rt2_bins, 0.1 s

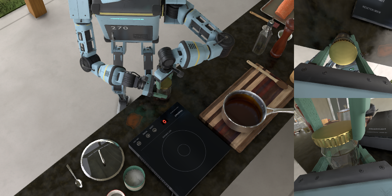R 414 213 51, 13 97 -22, 99 -14 0, 77. L 411 201 122, -1 -1 -100, 73 -68 0, 76. Camera 1308 141 1421, -52 -2 -85, -3 100 0

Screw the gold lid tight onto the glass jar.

0 128 128 128 128 128 128 99 128 128 128 128 128 88 101
